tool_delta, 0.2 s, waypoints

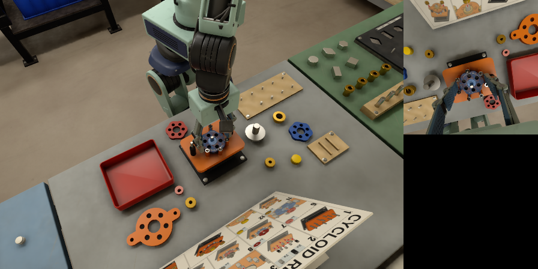R 9 579 352, 0 100 -1, -86 0 -51, 74. Base. Camera 682, -3 85 53, 100 4 0

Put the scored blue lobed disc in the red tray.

R500500506
